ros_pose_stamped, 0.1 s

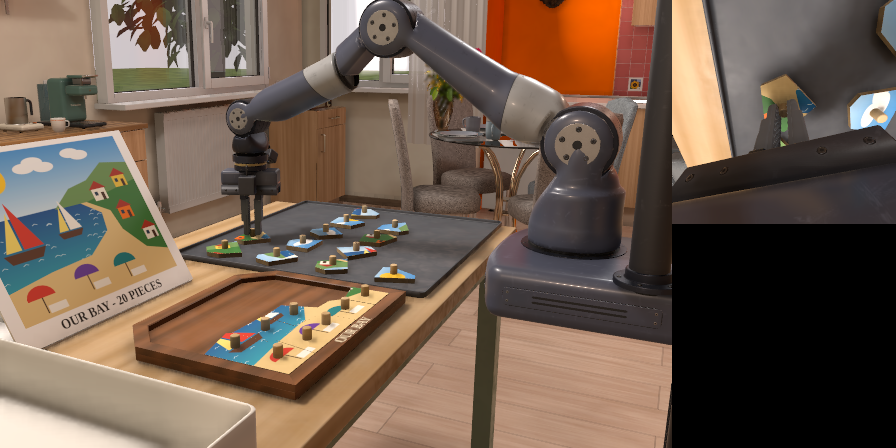R 676 15 29, -1 0 -100, -93 -36 1, 11. Base. Camera -79 1138 376, 44 -87 -24, -89 -45 0
pose: {position: {x: 0.6760, y: 0.0150, z: 0.0292}, orientation: {x: 0.825, y: -0.565, z: -0.004, w: 0.001}}
gripper: {position: 0.0112}
base: {forward: 0.0000, left: 0.0000, turn_left: 0.000}

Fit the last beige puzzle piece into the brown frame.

pose: {position: {x: 0.6738, y: 0.0170, z: 0.0473}, orientation: {x: 0.820, y: -0.572, z: -0.005, w: 0.001}}
gripper: {position: 0.0001}
base: {forward: 0.0001, left: -0.0002, turn_left: 0.000}
